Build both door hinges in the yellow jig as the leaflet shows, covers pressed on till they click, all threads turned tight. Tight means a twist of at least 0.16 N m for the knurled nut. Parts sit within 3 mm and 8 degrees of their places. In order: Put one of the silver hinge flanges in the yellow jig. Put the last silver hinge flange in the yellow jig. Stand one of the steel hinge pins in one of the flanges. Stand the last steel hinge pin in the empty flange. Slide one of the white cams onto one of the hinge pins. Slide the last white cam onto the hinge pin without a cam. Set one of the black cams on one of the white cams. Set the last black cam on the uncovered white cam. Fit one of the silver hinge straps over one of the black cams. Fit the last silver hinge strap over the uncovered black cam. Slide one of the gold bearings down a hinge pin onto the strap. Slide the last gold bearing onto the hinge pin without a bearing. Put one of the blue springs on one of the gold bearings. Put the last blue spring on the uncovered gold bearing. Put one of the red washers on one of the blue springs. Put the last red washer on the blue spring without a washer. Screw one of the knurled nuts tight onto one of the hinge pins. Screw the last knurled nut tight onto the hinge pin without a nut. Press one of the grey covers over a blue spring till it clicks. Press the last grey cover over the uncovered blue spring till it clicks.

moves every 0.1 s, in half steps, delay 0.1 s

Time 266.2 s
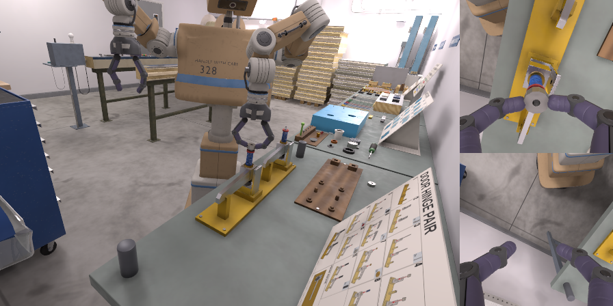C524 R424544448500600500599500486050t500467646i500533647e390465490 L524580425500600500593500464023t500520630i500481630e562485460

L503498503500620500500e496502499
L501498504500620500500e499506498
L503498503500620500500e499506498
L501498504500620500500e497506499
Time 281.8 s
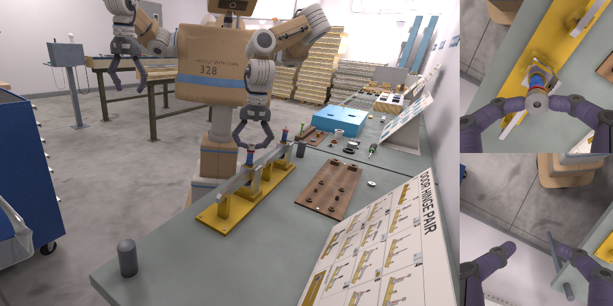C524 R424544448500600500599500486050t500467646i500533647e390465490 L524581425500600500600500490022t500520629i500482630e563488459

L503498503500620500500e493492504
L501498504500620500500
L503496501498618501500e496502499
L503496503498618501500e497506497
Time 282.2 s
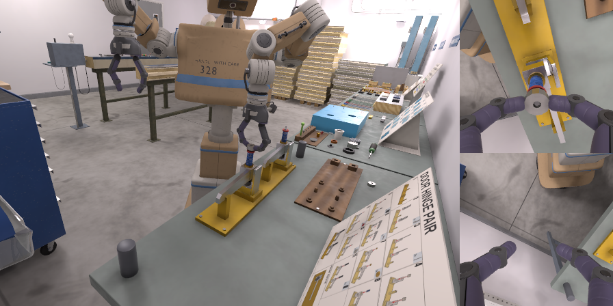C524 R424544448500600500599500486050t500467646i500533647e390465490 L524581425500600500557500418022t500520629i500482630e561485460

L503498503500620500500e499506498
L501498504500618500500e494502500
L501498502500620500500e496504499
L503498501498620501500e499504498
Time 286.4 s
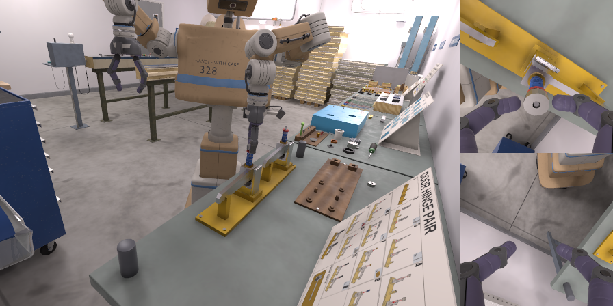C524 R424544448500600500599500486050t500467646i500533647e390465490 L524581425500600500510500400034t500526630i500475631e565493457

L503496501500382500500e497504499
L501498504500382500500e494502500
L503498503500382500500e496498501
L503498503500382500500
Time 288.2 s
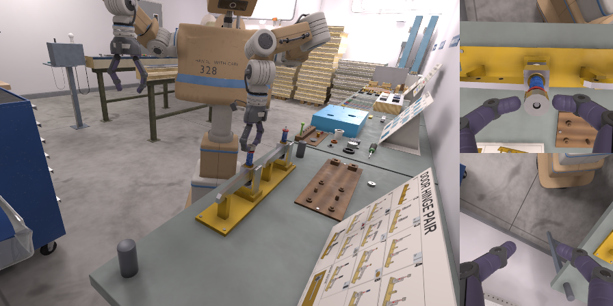C524 R424544448500600500599500486050t500467646i500533647e390465490 L524581425500600500552500585034t500526630i500475631e565493457

hold
hold
Lt500489500i500511500
Lt500497499i500505498
Lt500497500i500504500
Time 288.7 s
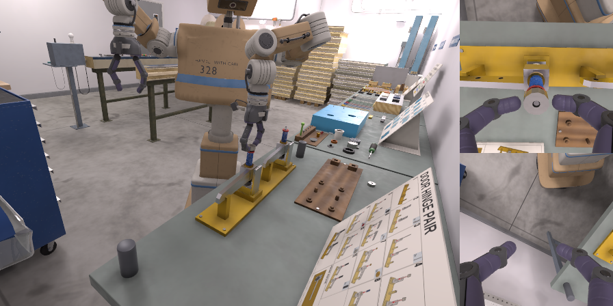C524 R424544448500600500599500486050t500467646i500533647e390465490 L525581425500600500552500585031t500524630i500476631e565493457

L503498501500506500500t500501499i500504498
L503498501500528500500t500494497i500512495
L503498503501554502500t500489494i500520489
L501498504501584502500t500487493i500520488
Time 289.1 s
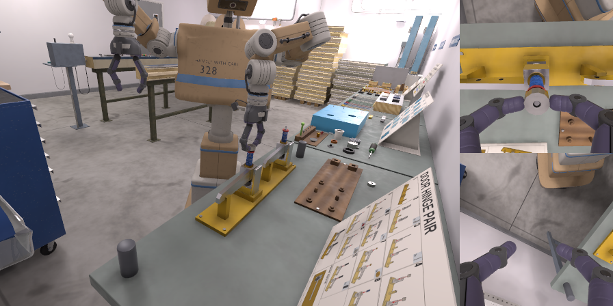C524 R424544447500600500599500486050t500467646i500533647e390465490 L525581425500600500559500581024t500521630i500481630e564493458

L501498504500606500500t500486493i500521488e490480507
L503496503498616501500i500521489
L503496503500620500500
L501498502500618500500i500521488
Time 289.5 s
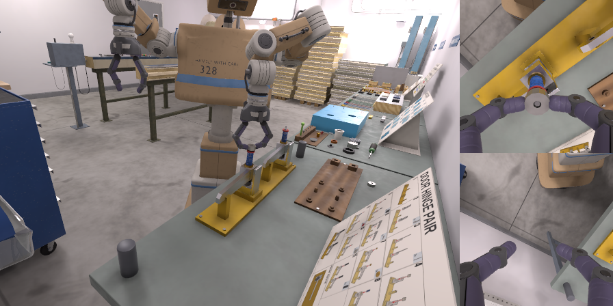C524 R424544448500600500599500486050t500467646i500533647e390465490 L525581425500600500597500523022t500520629i500482630e563489459

L501498502498620501500
L503498503498620501500e492496502
L503498503500620500500e497506499
L503498501500618500500e495506497
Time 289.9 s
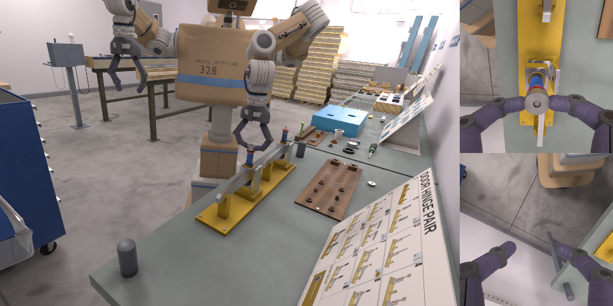C524 R424544448500600500599500486050t500467646i500533647e390465490 L524581425500600500580500440022t500520629i500482630e562486460

L503498501500622500500e496504499
L503498503498618501500
L501498504498622501500e497504499
L501498504500620500500e499510496
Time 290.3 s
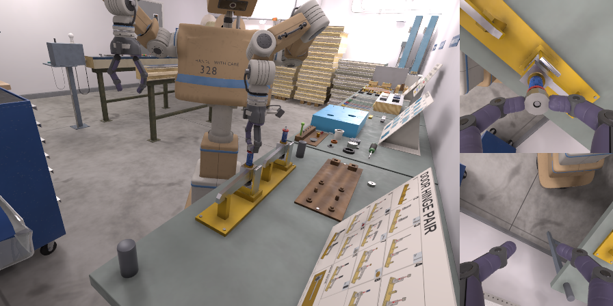C524 R424545448500600500599500486050t500467646i500533647e390465490 L524581425500600500507500400022t500520629i500482630e561486460

L503498501500620500500
L503498501498618501500e498500501
L503498503498622501500e499504498
L503498503500620500500e499506498
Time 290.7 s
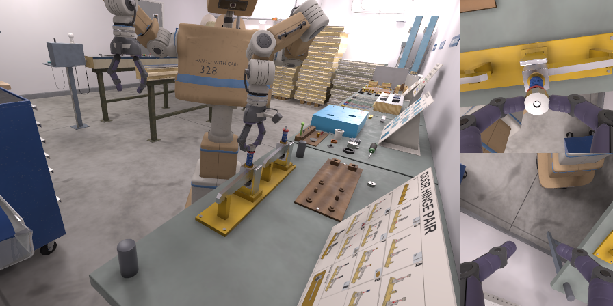C524 R424544448500600500599500486050t500467646i500533647e390465490 L524581425500600500428500430022t500520629i500482630e561486460

L501498502500618500500e496504499
L501498502501622502500e497506499
L501498502501620502500e500502500
L501498504501622502500e496502499
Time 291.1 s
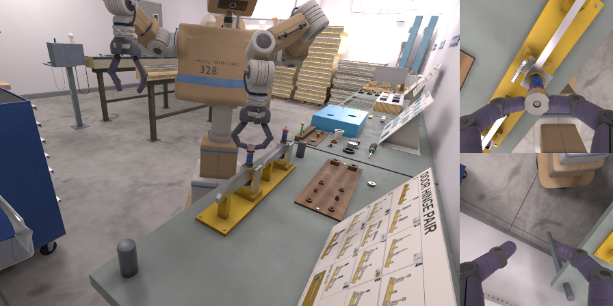C524 R424544448500600500599500486050t500467646i500533647e390465490 L524581425500600500400500509022t500520629i500482630e561486460

L501498504498616501500
L501498504498598501500
L503498503500574500500
L503498501500542500500
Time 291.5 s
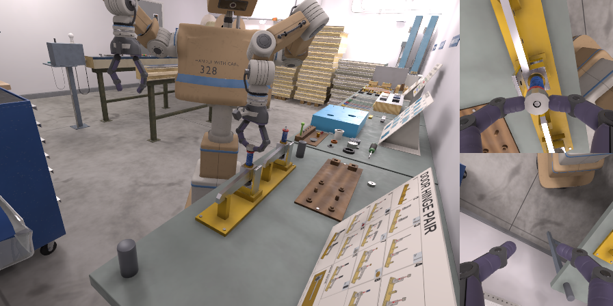C524 R424544447500600500599500486050t500467646i500533647e390465490 L524581425500600500438500579022t500520629i500482630e561484461

hold
hold
hold
hold
hold
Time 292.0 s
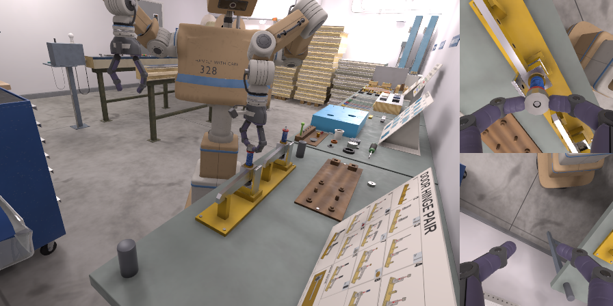C524 R424544448500600500599500486050t500467646i500533647e390465490 L524581425500600500454500589022t500520629i500482630e560483461

hold
L501500504
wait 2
Lt500493497i500511495
Lt500499500i500501500
Lt500502500i500498500
Lt500505500i500496500
Lt500505500i500496500
hold
Lt500501500i500497500
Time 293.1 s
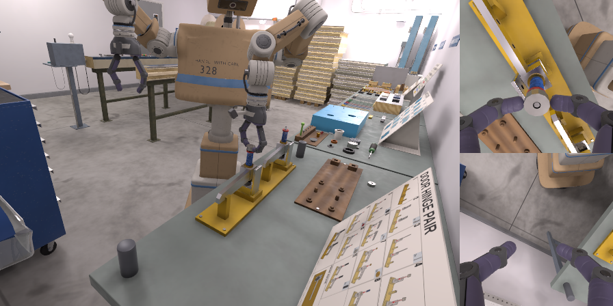C524 R424544447500600500599500486050t500467646i500533647e390465490 L524581425500600500453500589030t500524629i500478631e560483461

hold
hold
hold
L503496503500486500500
L503496503500462500500t500500501
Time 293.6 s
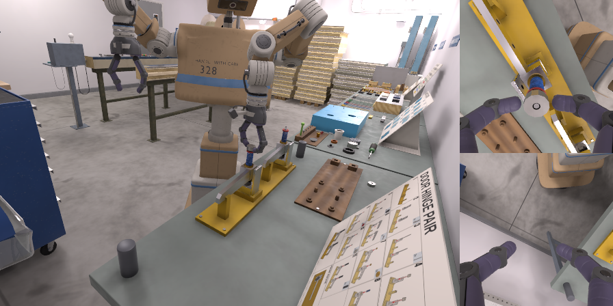C524 R424544448500600500599500486050t500467646i500533647e390465490 L524581425500600500453500588034t500525629i500475631e560483461

L503498501500432500500
L503498501500404500500
L503498501500386500500
L503498503500380500500
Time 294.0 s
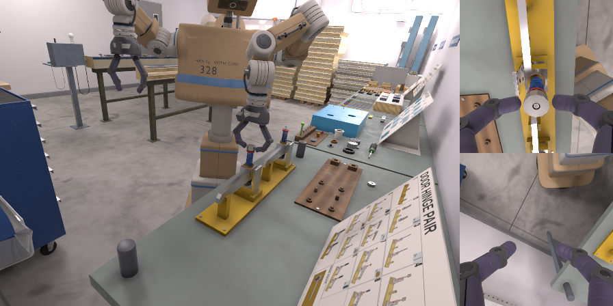C524 R424544448500600500599500486050t500467646i500533647e390465490 L524581425500600500414500550034t500526630i500475631e561486460

L501500504500380500500
L503498503500380500500
L503498503502380499500
L503498503502382499500
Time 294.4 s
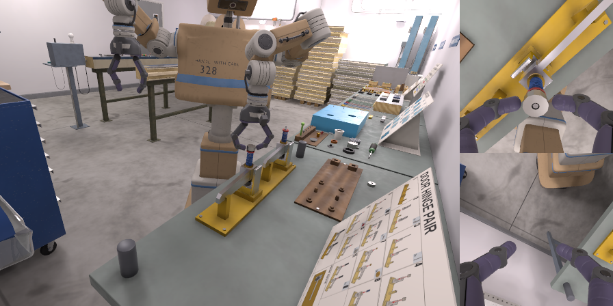C524 R424544448500600500599500486050t500467646i500533647e390465490 L524581425499600500410500457034t500526630i500475631e564492458

L501498504499380498500e495512497
L503498503499382498500e494502500
L501498504500382500500e492498501
L503498503500380500500e494500500
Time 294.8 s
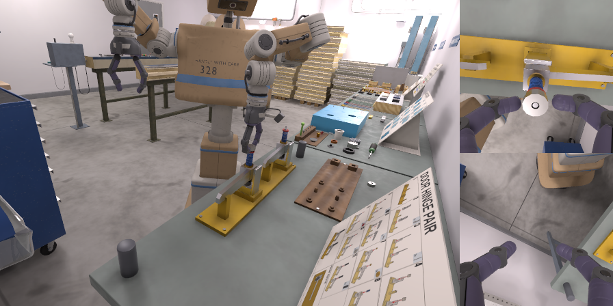C524 R424544448500600500599500486050t500467646i500533647e390465490 L524581425500600500465500406034t500526630i500475631e564494457

L503498503500382500500e494500500
L503498503500380500500e494500500
L503496503500382500500
L501496504500380500500e493506498
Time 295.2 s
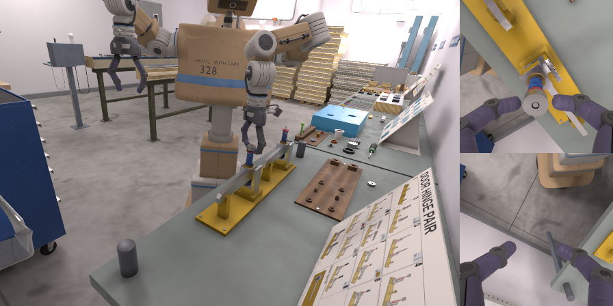C524 R424544447500600500599500486050t500467646i500533647e390465490 L524581425500600500548500413034t500526630i500475631e564493457

L503498503502382499500e492500501
L501498504502382499500e490498501
L503498503499382498500e496504499
L503498503499378498500e496504499
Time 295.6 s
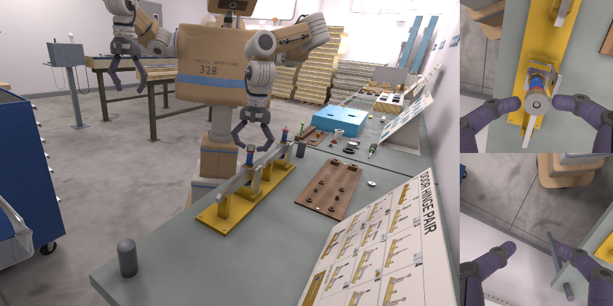C524 R424544448500600500599500486050t500467646i500533647e390465490 L524581425500600501598500480034t500526630i500475631e564493457

L503498503500382500500e497506499
L503498501500380500500e497506499
L503498503500392500500e494500500
L501498504500410500500
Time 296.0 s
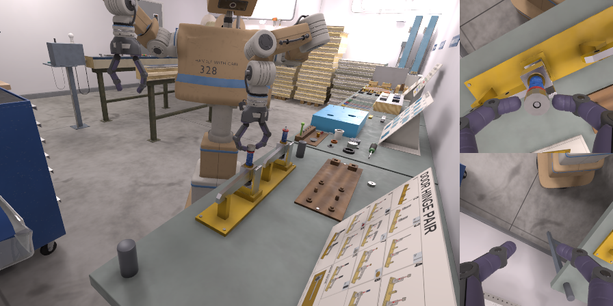C524 R424544447500600500599500486050t500467646i500533647e390465490 L524581424500600501580500560034t500526630i500475631e564494457

L501496504500442500500
L503496503500474500500
L503498503
hold
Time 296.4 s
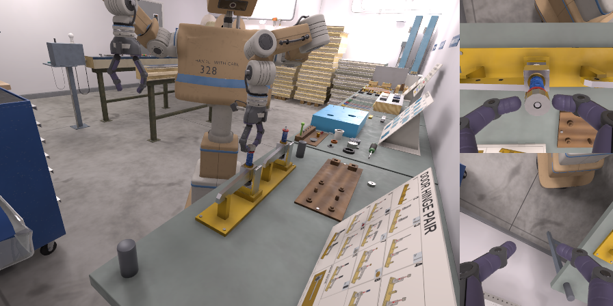C524 R424544447500600500599500486050t500467646i500533647e390465490 L524581425500600501554500584034t500526630i500475631e564495457

hold
Lt500489500i500511500
Lt500496498i500506498
Lt500497500i500504500
L503498503500504500500t500500498i500505497
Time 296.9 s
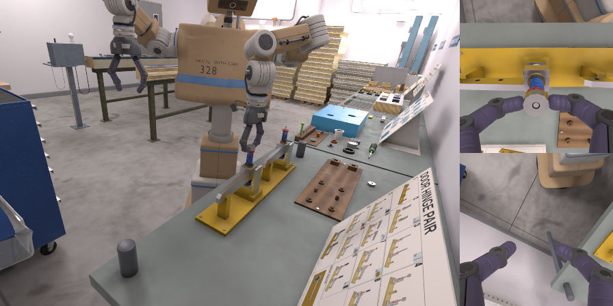C524 R424544448500600500599500486050t500467646i500533647e390465490 L524581425500600501554499584025t500521630i500480631e564495457

L503498503498524501500t500493496i500512494
L503498503498550501500t500488493i500520489
L503496503500578500500t500487493i500520489
L501496504500598500500t500486493i500520489e490478507
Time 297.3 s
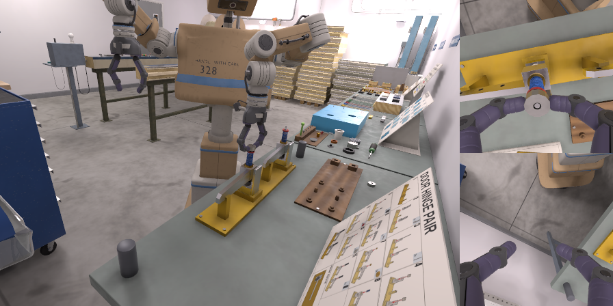C524 R424544447500600500599500486050t500467646i500533647e390465490 L524582425500600500573500568022t500520629i500482629e564494457

L501496504498608501500
L503496503498610501500i500520489
L503496503500612500500
L503496501500608500500
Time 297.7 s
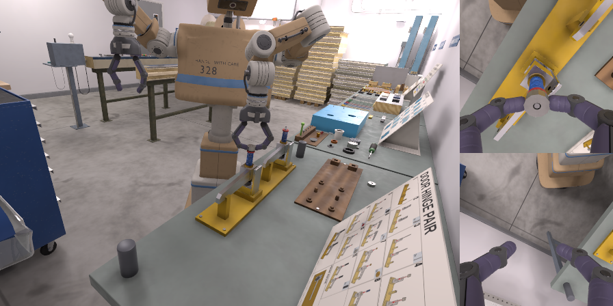C524 R424544448500600500599500486050t500467646i500533647e390465490 L524582425500600499600500498021t500520629i500482630e563489459

L501496504500612500500
L501496504500612500500e492494502
L503496503500612500500
L503496501500606500500e500502500
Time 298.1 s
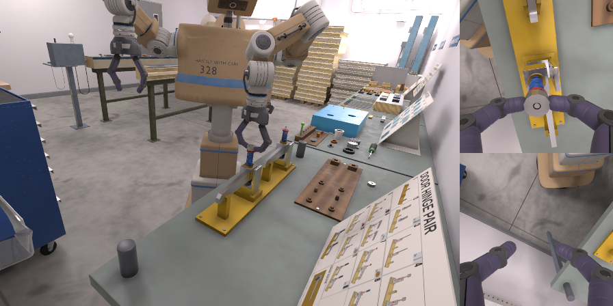C524 R424544448500600500599500486050t500467646i500533647e390465490 L524582425500600500568500426021t500520629i500482630e561486460

L503496503500590500500e499508498
L503496503500566500500
L503496501500540500500
hold
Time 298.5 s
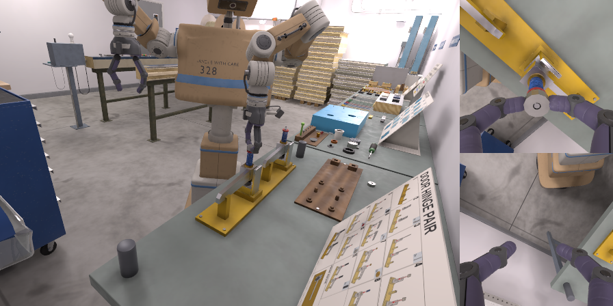C524 R424544447500600500599500486050t500467646i500533647e390465490 L525582425500600500515500401021t500520629i500482630e562486460

hold
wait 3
L503494503
hold
hold
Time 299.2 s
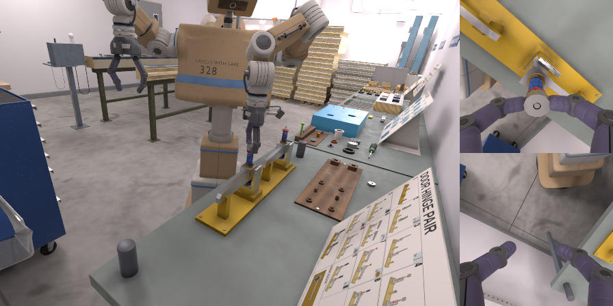C524 R424544447500600500599500486050t500467646i500533647e390465490 L525582425500600500513500401021t500520629i500482630e561486460

hold
L501496504500512500500
L501496504500526500500
L501496504500532500500e503508497
